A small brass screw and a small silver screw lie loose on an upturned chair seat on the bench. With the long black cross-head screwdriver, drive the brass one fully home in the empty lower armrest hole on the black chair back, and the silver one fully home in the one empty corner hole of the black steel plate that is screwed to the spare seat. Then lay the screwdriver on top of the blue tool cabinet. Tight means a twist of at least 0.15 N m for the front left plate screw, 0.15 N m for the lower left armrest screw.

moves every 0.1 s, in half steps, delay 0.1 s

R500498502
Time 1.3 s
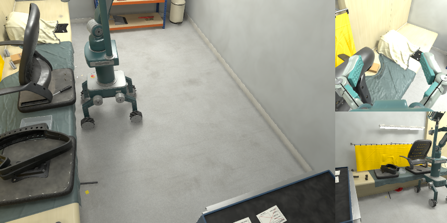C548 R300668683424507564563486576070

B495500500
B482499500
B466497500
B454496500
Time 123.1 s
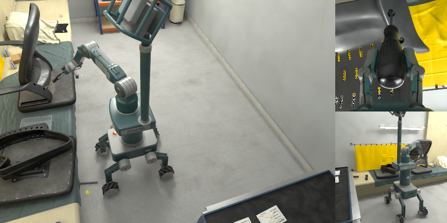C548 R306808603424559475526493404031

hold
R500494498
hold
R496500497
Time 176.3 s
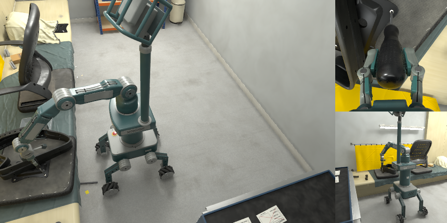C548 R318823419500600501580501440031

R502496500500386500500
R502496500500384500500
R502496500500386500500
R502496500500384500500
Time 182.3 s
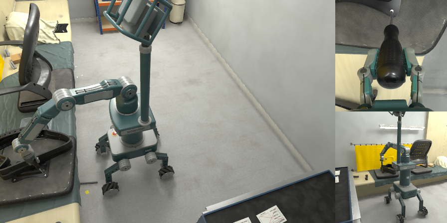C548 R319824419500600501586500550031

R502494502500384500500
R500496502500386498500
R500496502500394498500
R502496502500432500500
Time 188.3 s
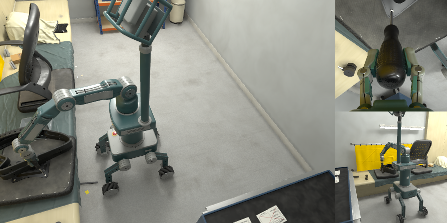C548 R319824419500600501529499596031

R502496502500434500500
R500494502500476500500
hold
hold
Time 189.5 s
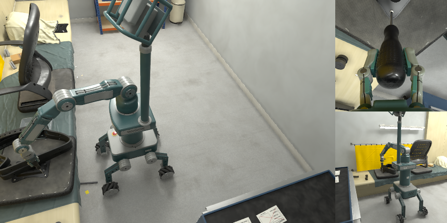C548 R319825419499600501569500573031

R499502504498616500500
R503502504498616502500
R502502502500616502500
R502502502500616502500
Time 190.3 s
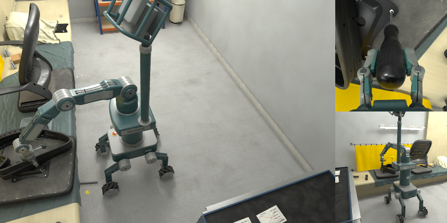C548 R319825420499600500562501422031

R503502504500616500500
R502502502500616500500
R506502501500616502500
R506502503498616502500
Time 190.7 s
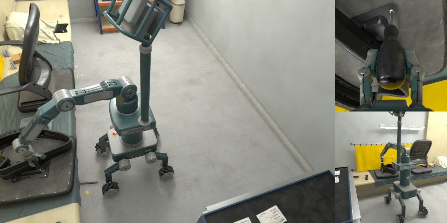C548 R318825420500600501482501402031

R503502504498618500500
R502502502498616500500
R506504497500618502500
R506502501498608502500
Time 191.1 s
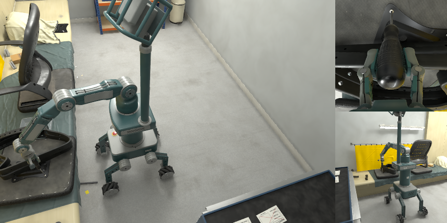C548 R319825419500600501409500459031

R500494502498568500500
R501486504498518500500
R500486502500458500500
R501490504500412500500
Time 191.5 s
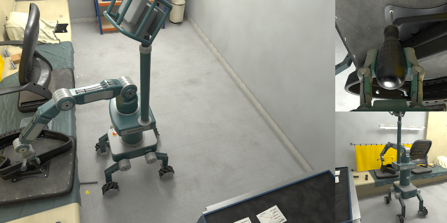C548 R319824420499600500402499482031

R503496504500392500500
R500496502500388500500
R500496502500386500500
R500496502500384500500
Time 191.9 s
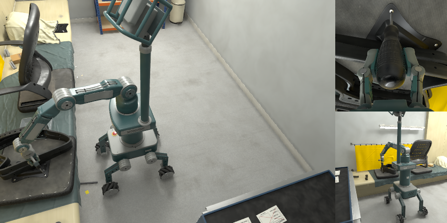C548 R319824420499600500444500417031

R500494502500384500500
R500494502500384500500
R500496502500384500500
R500496498502384500500
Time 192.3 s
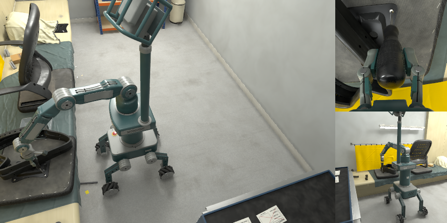C548 R319824420499600500527500404031

R500496498502386500500
R498496500500386498500
R498496500500384498500
R502496500500386500500
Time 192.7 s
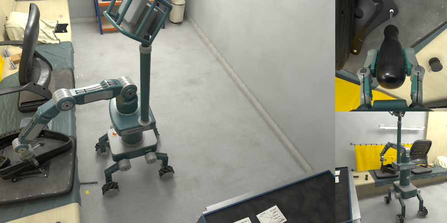C548 R318824419500600501595500468031

R504496499500386500500
R502496502500386500500
R502496502500384500500
R504496501500384500500
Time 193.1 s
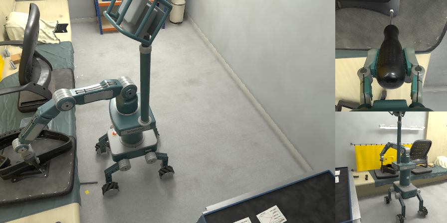C548 R319824419499600501591500540031

R500496500500386498500
R498496500500386498500
R502496502500386500500
R504496501500394500500
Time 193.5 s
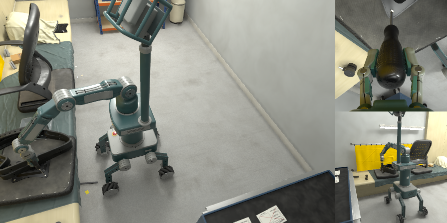C548 R319824419500600501520499598031

R504496501500432500500
R503496506498474500500
hold
hold
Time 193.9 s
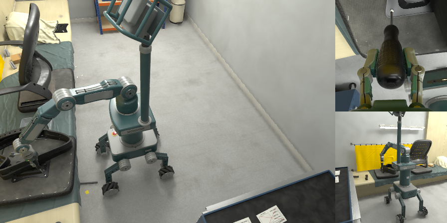C548 R319824419499600500489500599031

R500504500
R500510500
R500508502
R500502502500500500500
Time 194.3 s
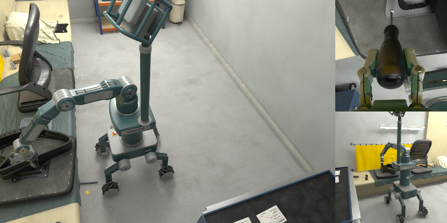C548 R319825419499600500489500599031

hold
hold
R502504502500508500500
R502506502500520500500
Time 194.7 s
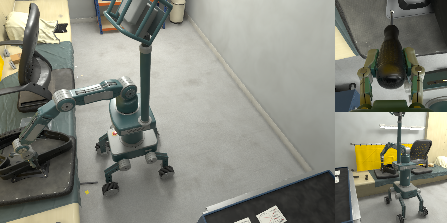C548 R319825419500600501491499600031

R500506502500538500500
R500506502500556500500
R501506504498564500500
R504506503498566502500
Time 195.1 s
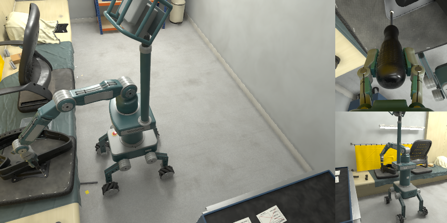C548 R318826419500600501521499598031

R504506503498566502500
R502504502500566500500
R502502502500566500500
R502502502500566500500
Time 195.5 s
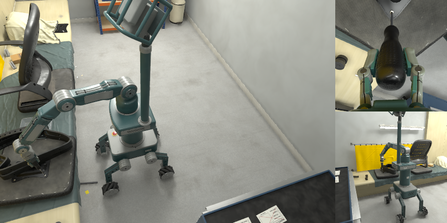C548 R319826419499600501564500577031

R500502502500568500500
R503502506498568500500
R501502506498566500500
R500502502500564500500
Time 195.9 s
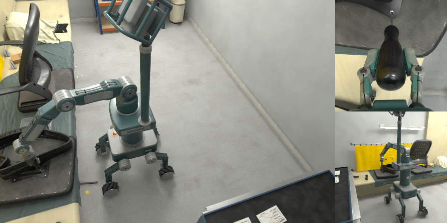C548 R319826419499600500593501537031

R502502502500566500500
R500502502500566500500
R503502506498566500500
R501502506498566500500
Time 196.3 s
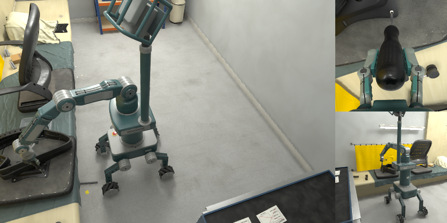C548 R318826419500600501599500490031

R500502502500566500500
R502502502500568500500
R504502501500568502500
R503502504500566500500
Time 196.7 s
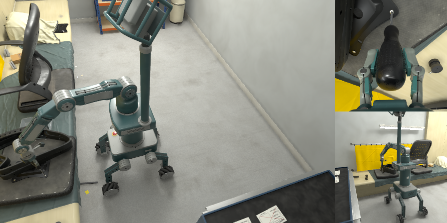C548 R319826419499600501579501439031

R502502502500566500500
R503502506498566500500
R503502506498566500500
R502502502500566500500
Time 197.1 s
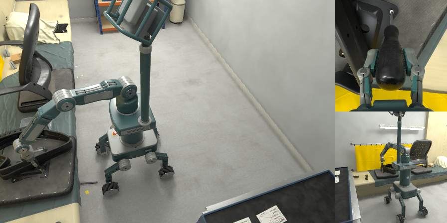C548 R319826420499600500547500412031

R502502502500566500500
R502502502500566500500
R503502506498566500500
R502502502500566500500
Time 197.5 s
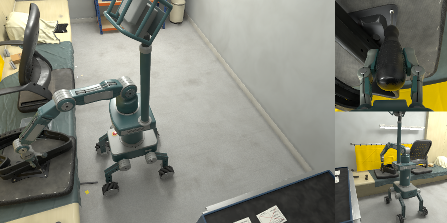C548 R319826420500600500494500400031

R502502502500566500500
R506502499500568502500
R503502504498568500500
R503502504498564500500
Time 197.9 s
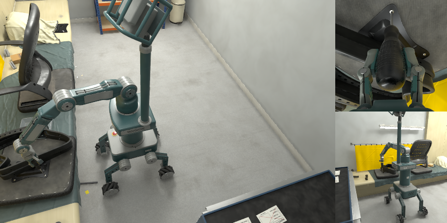C548 R319826419500600501448500415031

R500496502500478500500
hold
hold
hold
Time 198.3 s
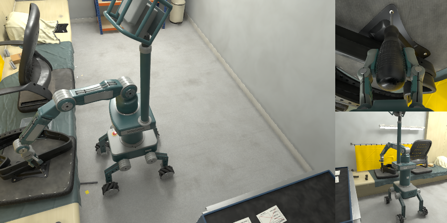C548 R319826419500600501456500410031

hold
R500496502500496500500
R500494502500490500500
R500490502500488500500
R500486502
R502484502
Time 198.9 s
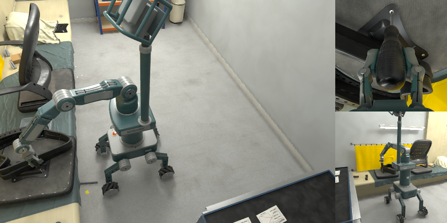C548 R319825420500600501462501407031

R502486502
hold
hold
hold
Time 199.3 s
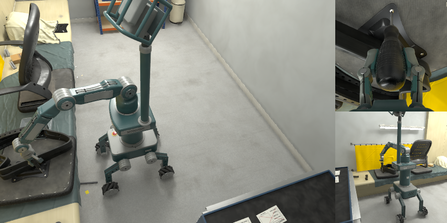C548 R319824420500600501462501407031

R504470503
R511440505
R521410505
R535392507500502500500
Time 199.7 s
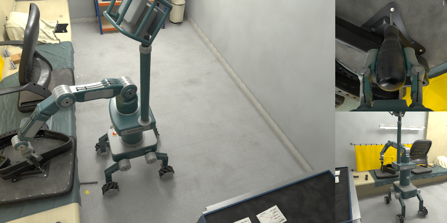C548 R321813420499600501462500407031

R547384506500508500500
R555388505502512500500
R552386513500516500500
R548388524496520501500
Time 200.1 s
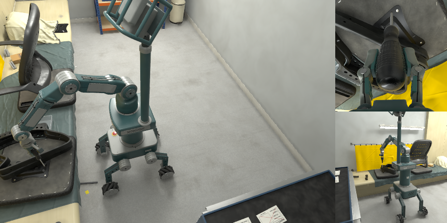C548 R331789421498600501455500411031

R549388532492524501500
R551390536490526499500
R555392537488530498500
R559398537485534496500
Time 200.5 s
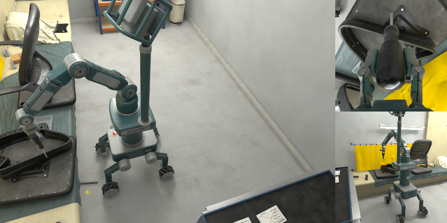C548 R340769427497600495441494419031

R562400542479538493500
R566404542475544491500
R568404544468550490500
R568404542464556489500
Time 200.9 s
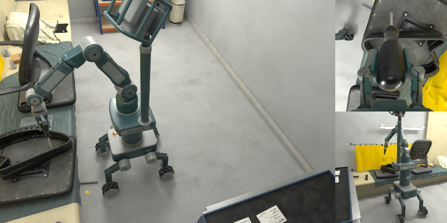C548 R356745436498597476417485446031

R560408539460558487500
R547412536458558485500
R535418536456558486500
R529424535454558488500
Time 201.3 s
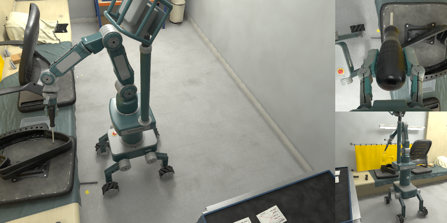C548 R366727444490586449402484492031

R519426536454556490500
R511428535457552492500
R504442532463542495500
R497456527471532496500
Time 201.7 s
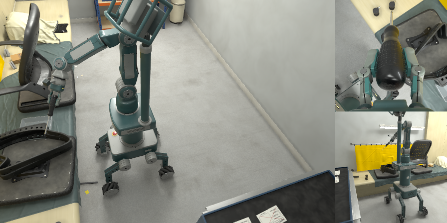C548 R369714450474569433405493530031

R498466518481524496500
R500476512488516498500
R499486508
R499494504498502500500
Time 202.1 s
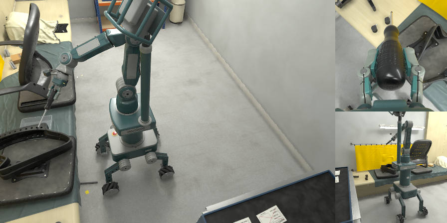C548 R369708454464561429411500545031

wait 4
R500498502
hold
hold
hold
B500502503
